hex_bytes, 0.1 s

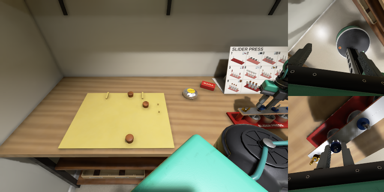R 567 412 393, 0 100 1, 89 0 -45, 24. L -461 204 -59, 0 100 0, 80 0 61, 110. Base. Head -37 42. Camera 532, 0 66 75, 100 0 0

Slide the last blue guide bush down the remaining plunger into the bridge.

802800834800800800DFF800800800800800800000800800800800800
